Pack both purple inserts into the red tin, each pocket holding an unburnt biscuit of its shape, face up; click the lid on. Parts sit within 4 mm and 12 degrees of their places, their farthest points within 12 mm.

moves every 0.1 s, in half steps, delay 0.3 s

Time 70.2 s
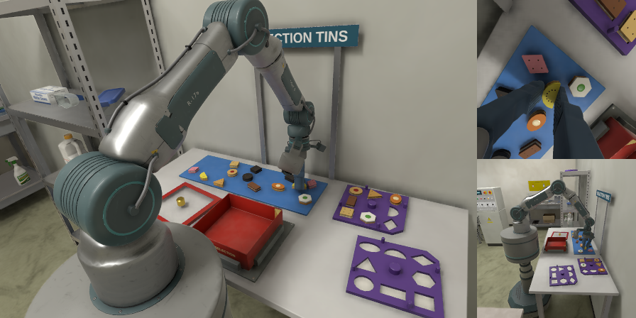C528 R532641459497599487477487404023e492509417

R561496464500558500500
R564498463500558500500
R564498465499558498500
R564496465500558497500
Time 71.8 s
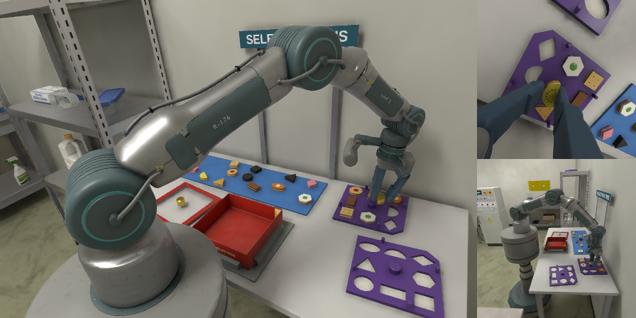C528 R585638430487599504405487529023e521522392

R509506495499510498500
R501504497500504500500
R499500498
R499498498
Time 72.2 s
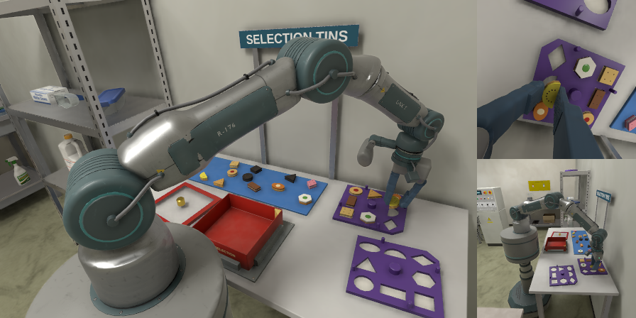C528 R592640427488599506414487549023e524527388

hold
hold
hold
R494502499
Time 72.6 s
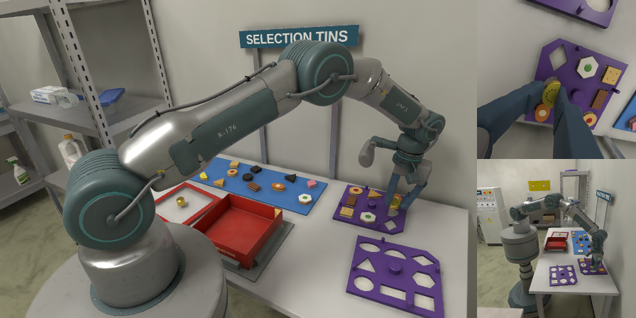C528 R592640427488599506414486549023e525528388

R494510499
R494516499
R496518500
R497516499
R497512499
R499506498
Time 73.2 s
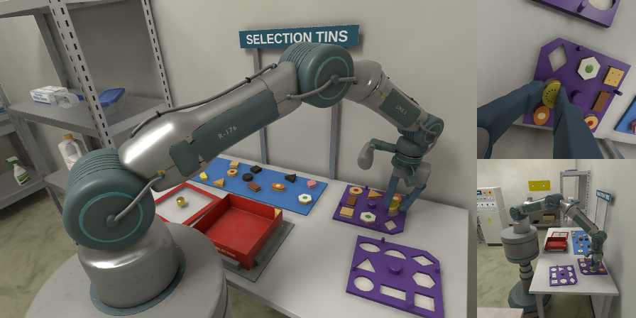C528 R592643427488599506414486549023e525530389

R497502499
hold
hold
hold
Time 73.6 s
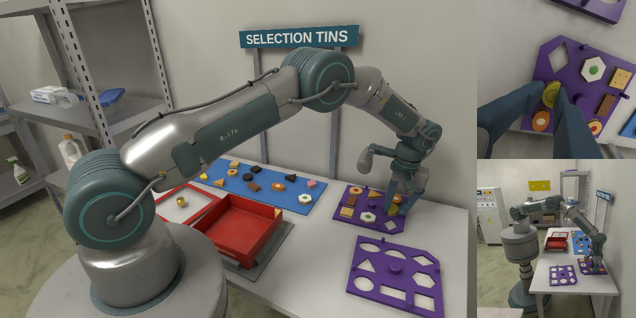C528 R592646427488599506414486549023e526532389

hold
R496496498500500500510
R496496498500500500503
hold
R499488498
R499478498
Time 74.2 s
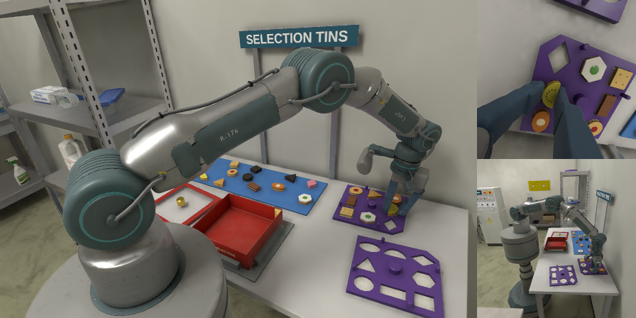C528 R592646427488599506414486549023e526532389

R497462499
R492454503
R478460514501494497500
R461476528499488498507
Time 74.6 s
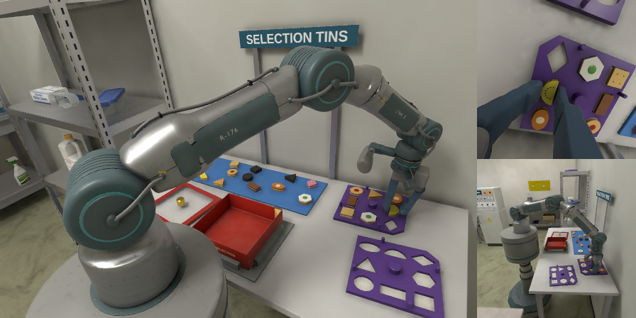C528 R592645427488599506414486549026e526531389

R440486547500480500500
R423492558500474500500
R415496562499472498500
R413496564499472498500
